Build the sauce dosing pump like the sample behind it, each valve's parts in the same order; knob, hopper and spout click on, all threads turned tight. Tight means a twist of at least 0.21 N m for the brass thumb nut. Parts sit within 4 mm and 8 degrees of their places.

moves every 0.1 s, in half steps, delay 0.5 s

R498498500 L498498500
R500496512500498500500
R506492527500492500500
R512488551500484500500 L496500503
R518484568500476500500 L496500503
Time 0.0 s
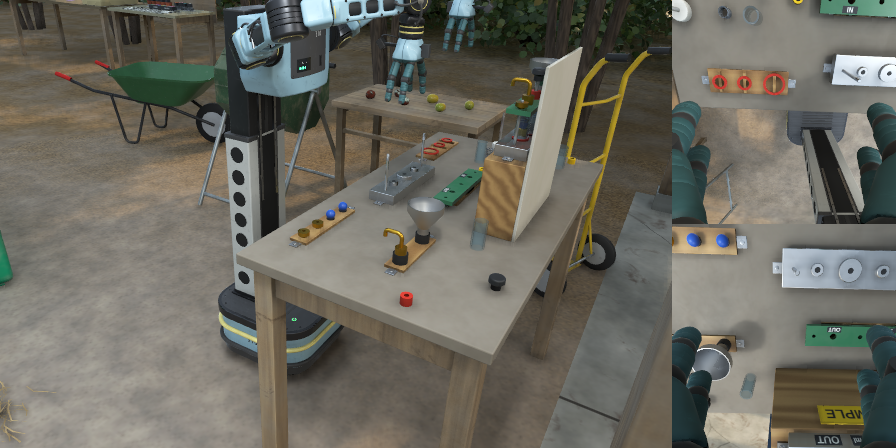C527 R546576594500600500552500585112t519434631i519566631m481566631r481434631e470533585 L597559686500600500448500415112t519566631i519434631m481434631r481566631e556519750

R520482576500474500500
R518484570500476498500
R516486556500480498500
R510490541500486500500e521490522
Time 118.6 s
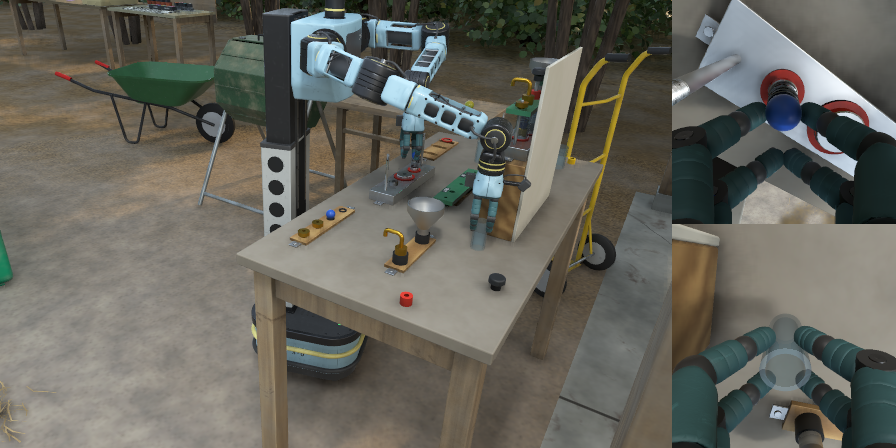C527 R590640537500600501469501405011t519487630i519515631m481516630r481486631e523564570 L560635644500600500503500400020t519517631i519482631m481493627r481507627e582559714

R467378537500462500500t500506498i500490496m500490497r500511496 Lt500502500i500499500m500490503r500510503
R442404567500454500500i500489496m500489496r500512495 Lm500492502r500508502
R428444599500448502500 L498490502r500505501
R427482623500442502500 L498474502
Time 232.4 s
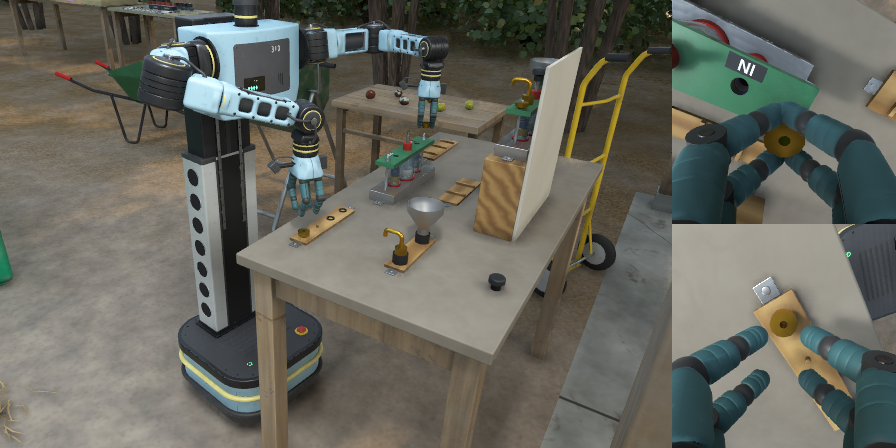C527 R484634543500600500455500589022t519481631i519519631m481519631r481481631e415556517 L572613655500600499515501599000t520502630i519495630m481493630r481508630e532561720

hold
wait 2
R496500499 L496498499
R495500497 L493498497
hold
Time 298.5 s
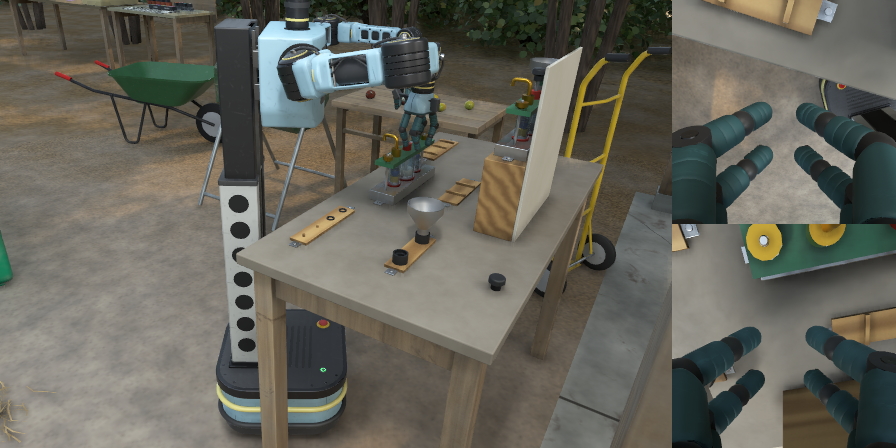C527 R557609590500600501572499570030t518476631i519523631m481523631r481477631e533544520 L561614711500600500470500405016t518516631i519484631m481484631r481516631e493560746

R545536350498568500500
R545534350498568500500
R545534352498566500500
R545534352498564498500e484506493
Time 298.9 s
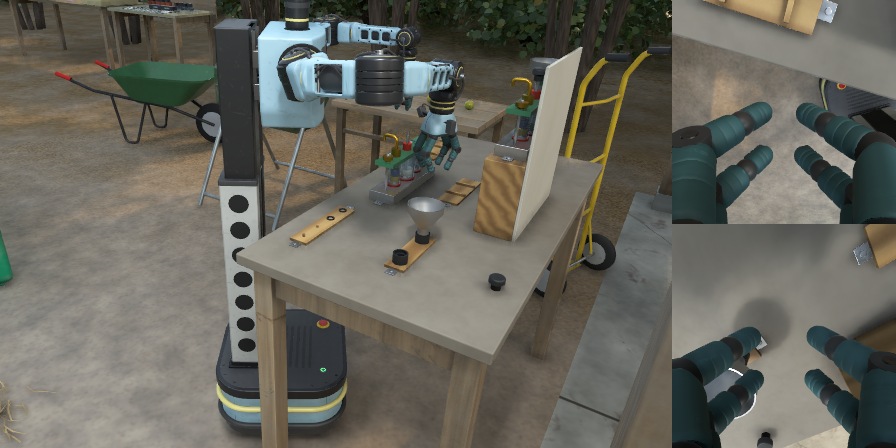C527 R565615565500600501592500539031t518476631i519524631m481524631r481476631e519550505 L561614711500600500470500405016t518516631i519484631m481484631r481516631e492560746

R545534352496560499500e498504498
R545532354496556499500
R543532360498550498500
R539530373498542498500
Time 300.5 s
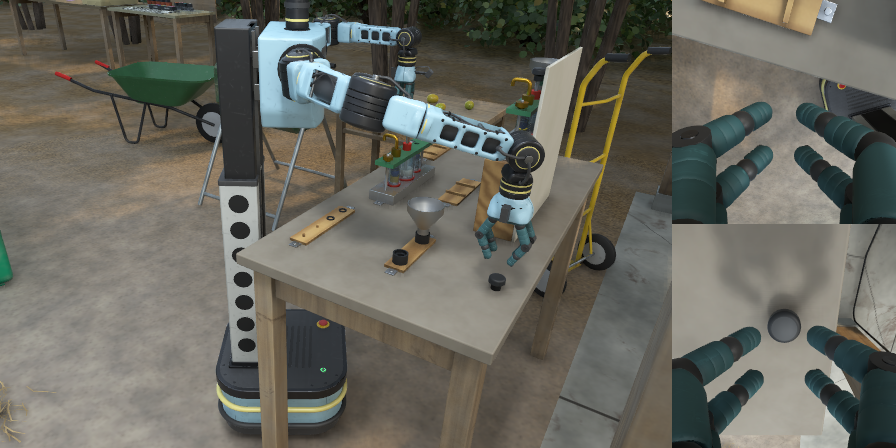C527 R588634491500600501584500445031t518476631i519524631m481524631r481476631e514560501 L561614711500600500470500405016t518516631i519484631m481484631r481516631e492560746

hold
R497498505
hold
hold
R498498500
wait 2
R500520500
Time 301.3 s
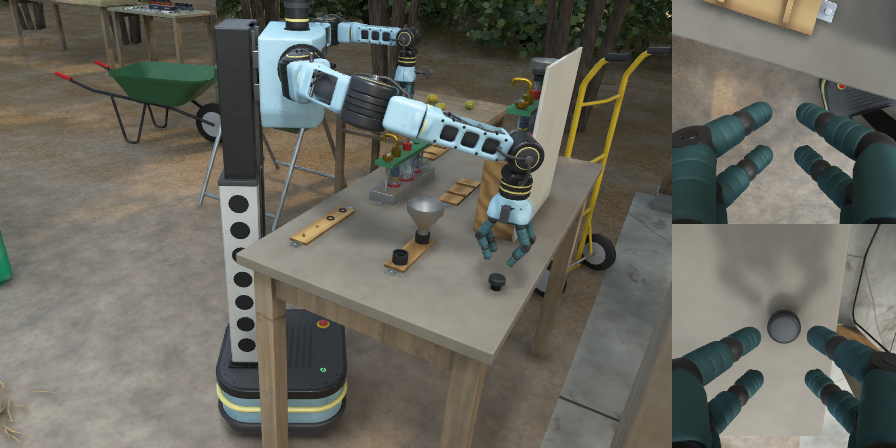C527 R588634492500600500584500445031t518476631i519524631m481524631r481476631e514560501 L561614711500600500470500405016t518516631i519484631m481484631r481516631e492560746

R500542500
R500562502
R502568500t500504500i500495500m500495500r500505500e522518516
R500560502
R500546500t500504500i500495500m500495500r500505500
R498528500t500504500i500495500m500495500r500505500
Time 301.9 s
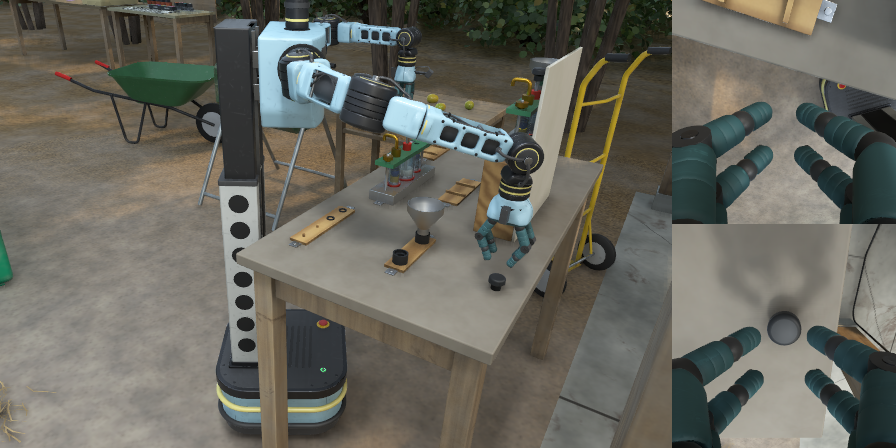C527 R588636492500600500584500445031t518476631i519524631m481524631r481476631e515560501 L561614711500600500470500405016t518516631i519484631m481484631r481516631e492560746

R498516500t500504500i500495500m500495500r500505500
Rt500504500i500495500m500495500r500505500
Rt500504500i500495500m500495500r500505500
Rt500505498i500490496m500491496r500510496
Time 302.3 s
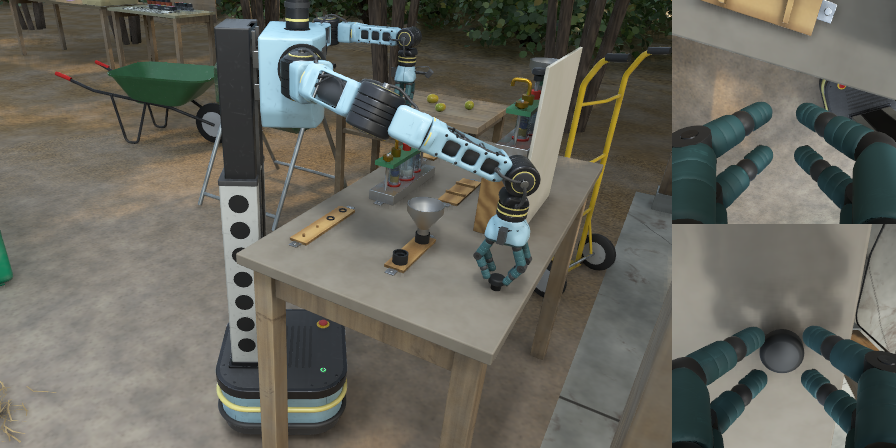C527 R589647492500600501584500445024t518480631i519520631m481520631r481480631e518564504 L561614711500600500470500405016t518516631i519484631m481484631r481516631e492560746

Rt500518491i500471484m500472484r500529484
Rt500529482i500458468m500458468r500542468
R498496500t500530480i500456463m500457464r500544463
R496480501t499528482i500458464m500459466r500543464
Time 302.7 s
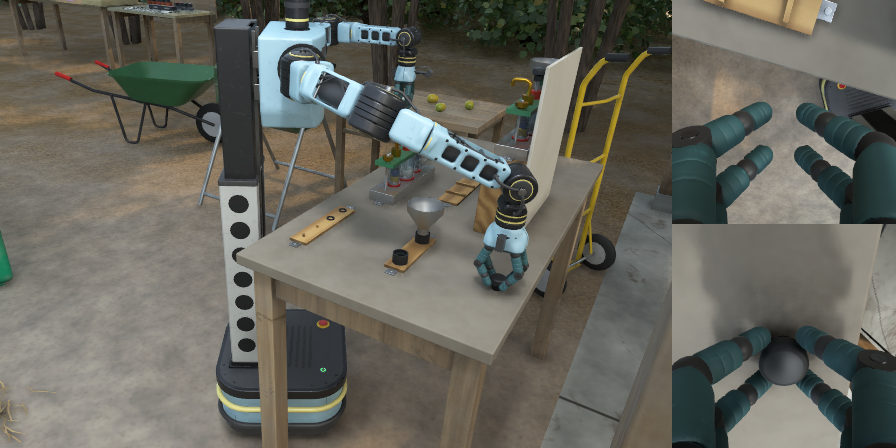C527 R589650492500600500584500445016t518484631i519516631m481516631r481484631e519565504 L561614711500600500470500405016t518516631i519484631m481484631r481516631e492560746

R495460507t499527484i500458465m500460467r500542465
R490444533500492500500t498523486i500460466m500461467
R483438565500484500500
R472440602500474500500
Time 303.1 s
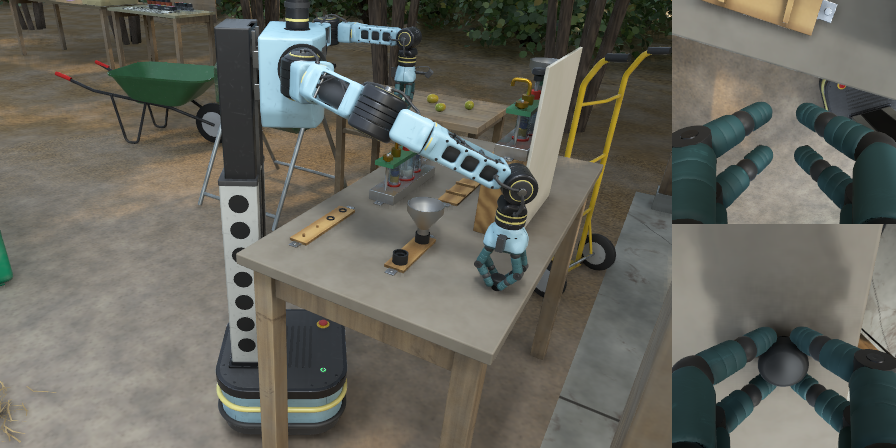C527 R589650492500600500584500445007t519488628i519512630m481511629r481488630e519565505 L561614711500600500470500405016t518516631i519484631m481484631r481516631e492560746

R466442630500464500500
R463446647500456500500e480474492
R463450655500450500500
R461454657500446502500
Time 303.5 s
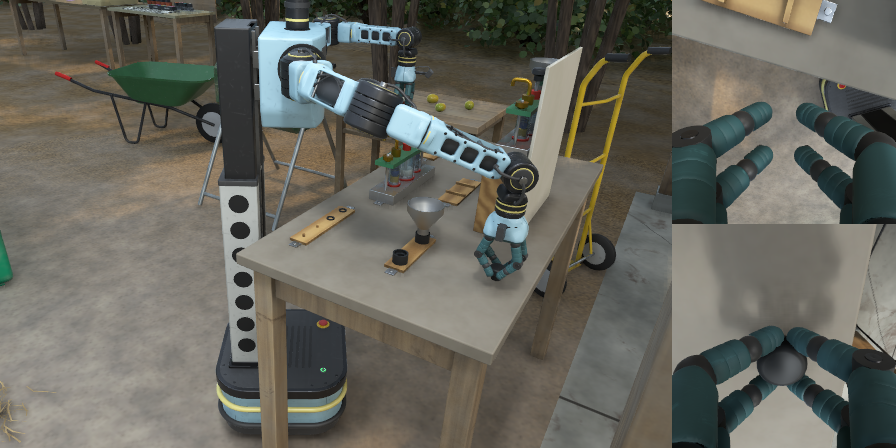C527 R588644495500600500585500448001t521492627i519510629m481509629r481488630e517563503 L561614711500600500470500405016t518516631i519484631m481484631r481516631e492560746

R459454658500442502500
R459454656502438502500
R459454656502436502500e547476531
R461454655502436502500e558470541
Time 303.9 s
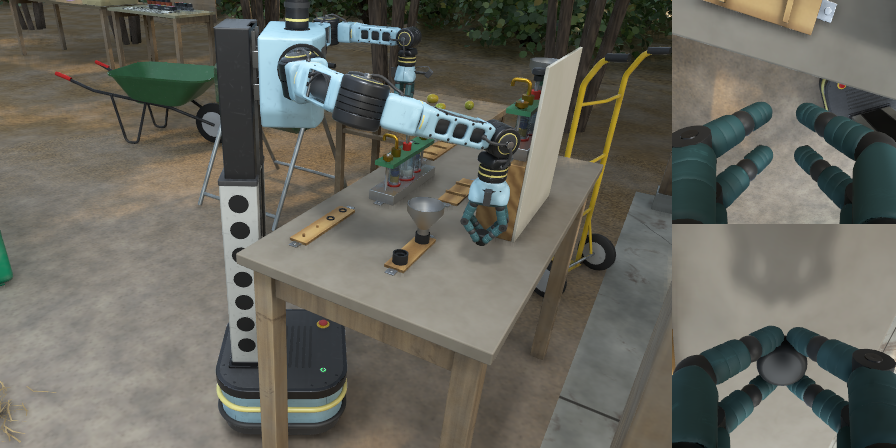C527 R583634517501600499595499467001t521492627i519510629m481509629r481488630e511559499 L561614711500600500470500405016t518516631i519484631m481484631r481516631e493560746

R461454657500434502500
R461454657500434502500
R459454658502434502500
R459454656502438502500e572470583
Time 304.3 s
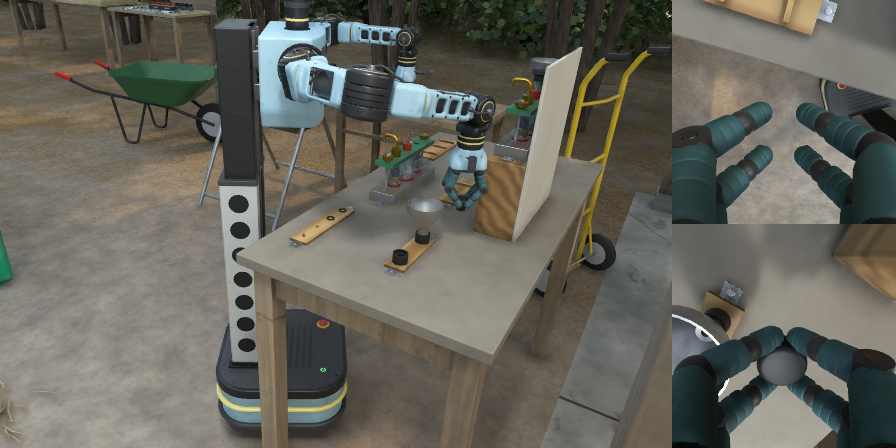C527 R577626544501600499600499502001t521492627i519510629m481509629r481488630e514556501 L561614711500600500470500405016t518516631i519484631m481484631r481516631e493560746

R459454656502440502500e571468598
R459454656502442502500e567468609
R459454656502446502500e561476618
R460456651502452502500e549476621
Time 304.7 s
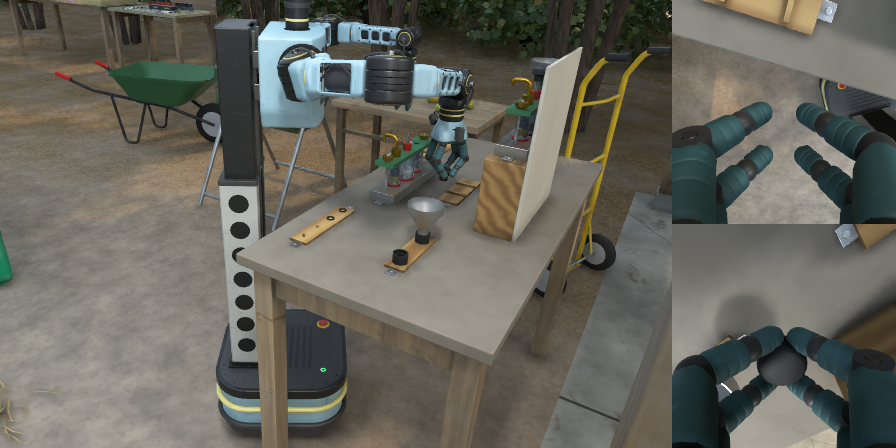C527 R570618572501600499592500540001t521492627i519510629m481509629r481488630e524550509 L561614711500600500470500405016t518516631i519484631m481484631r481516631e493560746

R462458641502458502500
R468464621502468502500
R473470597502476502500
R479484568502484500500
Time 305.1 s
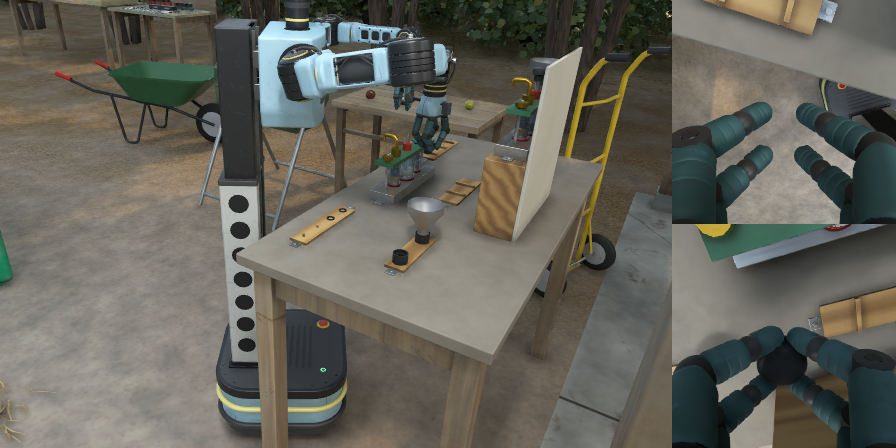C527 R564610599500600499571500570001t521492627i519510629m481509629r481488630e537545525 L561614711500600500470500405016t518516631i519484631m481484631r481516631e493560746

R486496542502490500500
R492504520
R495506507
hold
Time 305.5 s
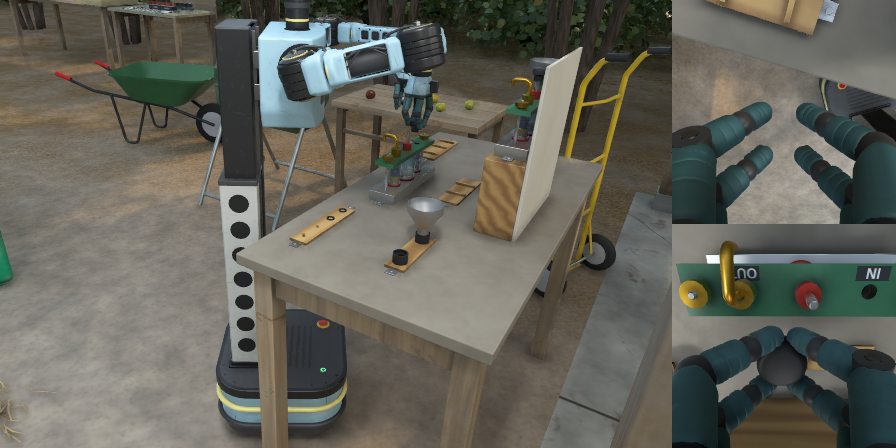C527 R558603623500600499553501585001t521492627i519510629m481509629r481488630e544541546 L561614712500600500470500405016t518516631i519484631m481484631r481516631e492560746

R498502498502500500500
R498500498
hold
hold
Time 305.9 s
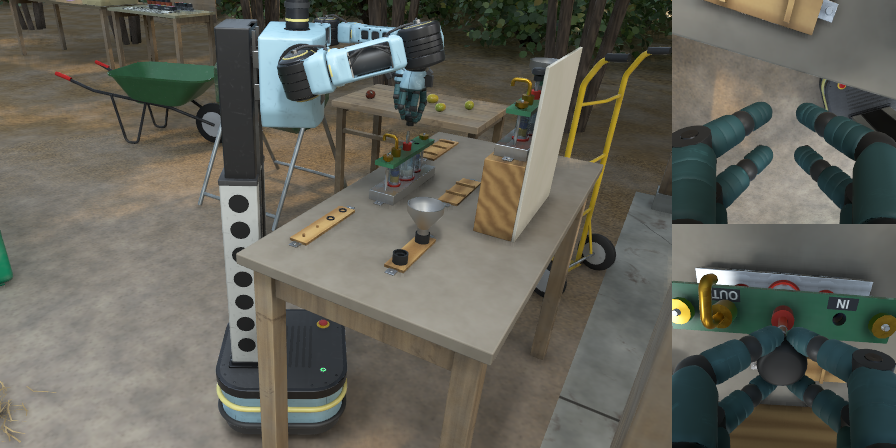C527 R556602630500600499548501588001t521492627i519510629m481509629r481488630e546541555 L561614711500600500470500405016t518516631i519484631m481484631r481516631e493560746

hold
hold
R497500495
hold
hold
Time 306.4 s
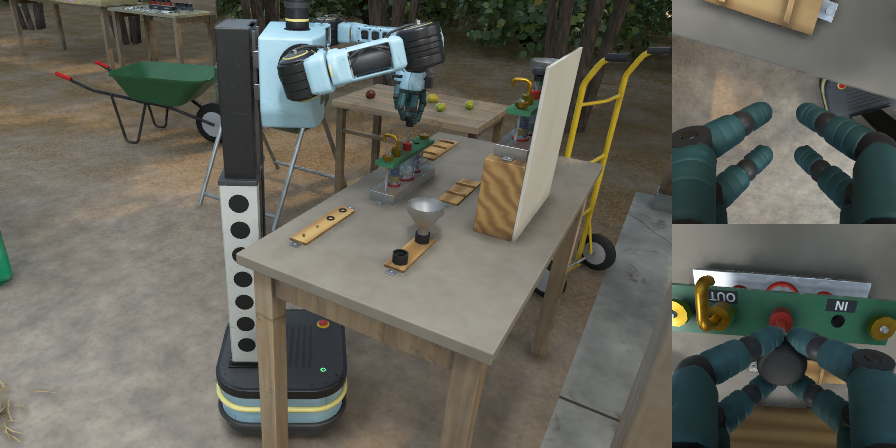C527 R556602630500600500548500588001t521492627i519510629m481509629r481488630e546541555 L561614711500600500470500405016t518516631i519484631m481484631r481516631e493560746

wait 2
R498508498
R496518499
R496522499
R498518498
R498512498
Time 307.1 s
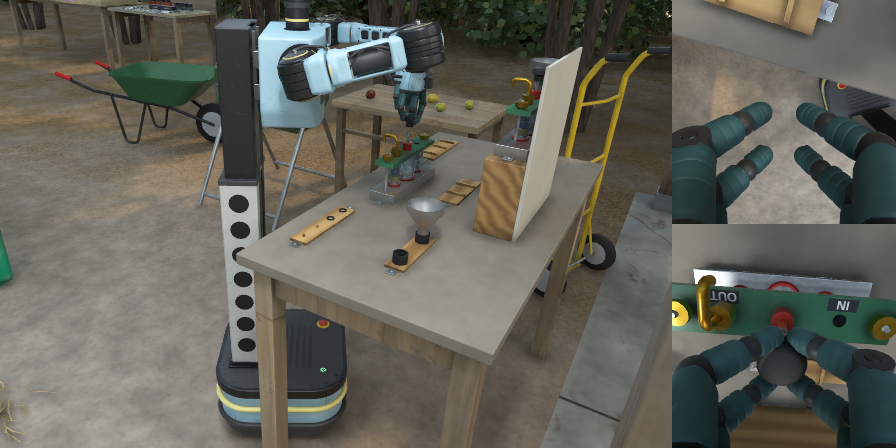C527 R556603630500600500548500588001t521492627i519510629m481509629r481488630e546541554 L561614711500600500470500405016t518516631i519484631m481484631r481516631e493560746

R498508498
hold
hold
hold
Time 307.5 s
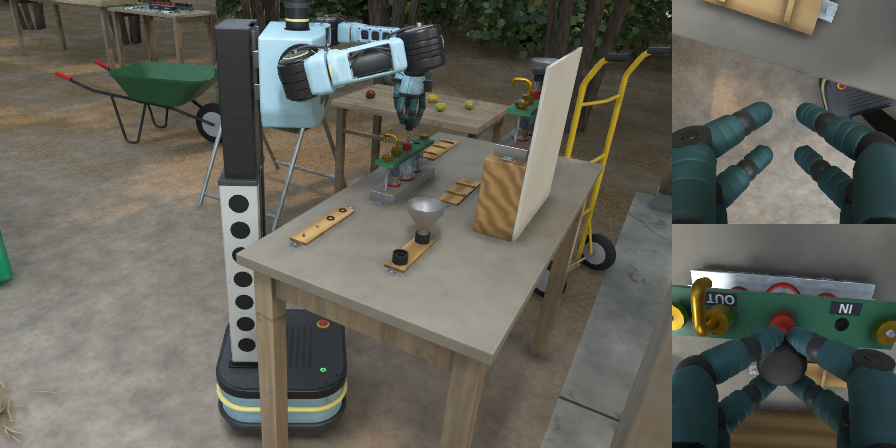C527 R556605630500600500548500588001t521492627i519510629m481509629r481488630e546543554 L561614711500600500470500405016t518516631i519484631m481484631r481516631e493560746

R497504496
R497510496
R498516498e501500504
R500516498
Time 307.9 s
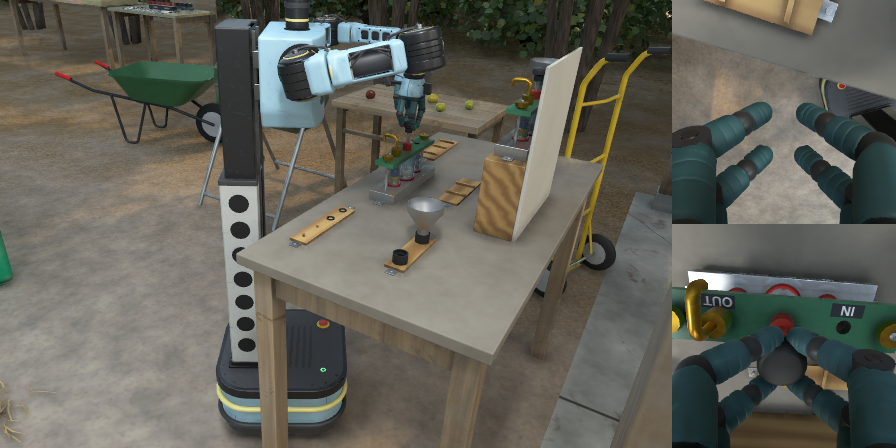C527 R556607630500600500548500588001t521492627i519510629m481509629r481488630e546543555 L561614711500600500470500405016t518516631i519484631m481484631r481516631e493560746

R500514498
R500520498
R500524498
R500528498
R499530496
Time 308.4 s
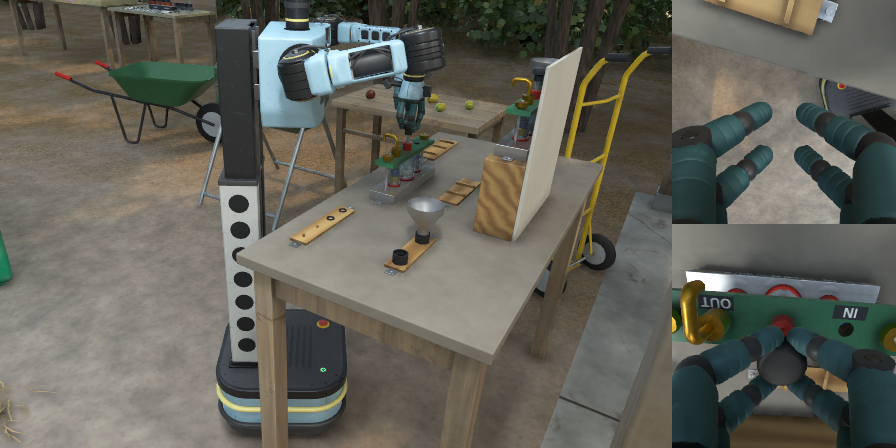C527 R556609630500600500548500588001t521492627i519510629m481509629r481488630e546544555 L561614711500600500470500405016t518516631i519484631m481484631r481516631e493560746

hold
hold
R499518496
R499508496t498522486i500461468m500463469r500542466
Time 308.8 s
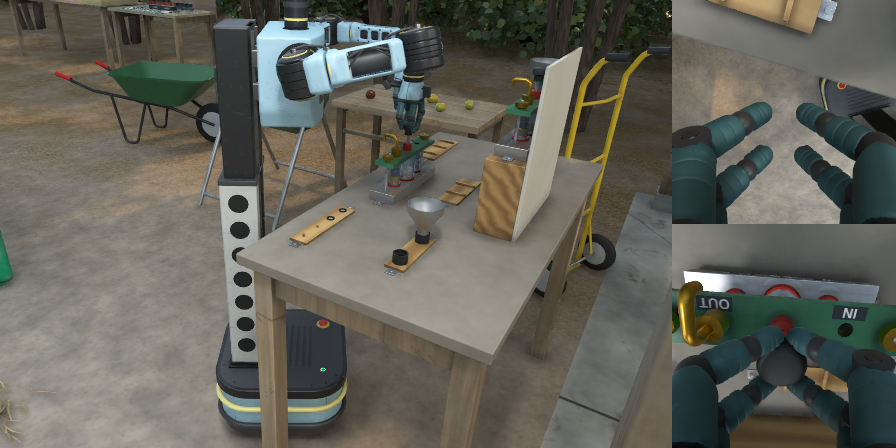C527 R556609630501600500548499588001t521492627i519510629m481509628r481488630e546543555 L560614711500600500470500405016t518516631i519484631m481484631r481516631e493559746

R500504498t498515492i500470479m500471480r500533478
R500500498t498499501i500492496m500494497r500510495
Rt498487504i500511502m500512502r500492501
R499498496t498485504i500514502m500515503r500489501
R499484496t498484504i500515502m500516503r500489501
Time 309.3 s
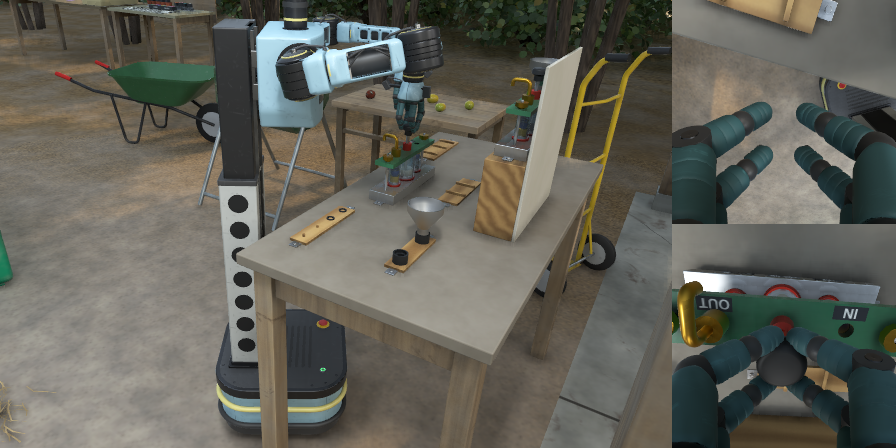C527 R556609630501600500548500588001t521492627i519510629m481509628r481488630e547544555 L560614711500600500470500405016t518516631i519484631m481484631r481516631e493560746

R499466494t498485503r500490501
R498438488500502500500t499484500i500516500m500516500r500484500
R497424474500506500500t500477499i500524500m500524500r500476500
R496438433500514500500t500476499i500527500m500527500r500474500e481472439
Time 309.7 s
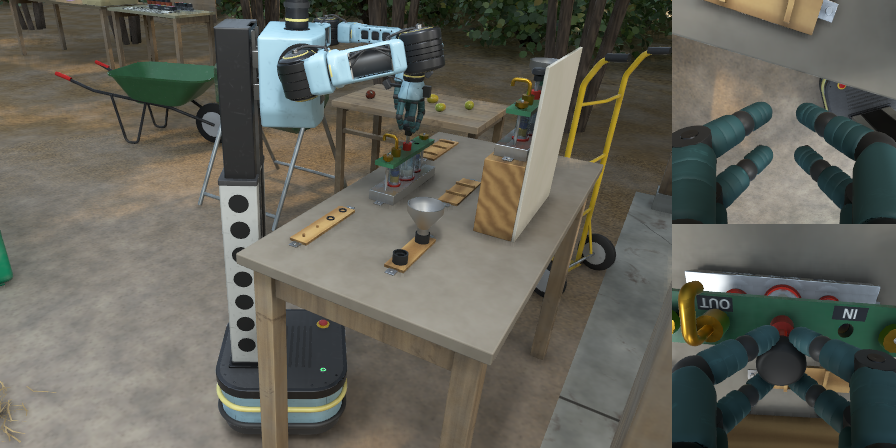C527 R556609630500600500548500588010t520488628i519513629m481513629r481484630e546544555 L561614711500600500470500405016t518516631i519484631m481484631r481516631e493560746

R497464388500522500500e471482398
R499494355500532500500e459498370
R498514341498538500500e447512362
R498528341498542500500e435522364
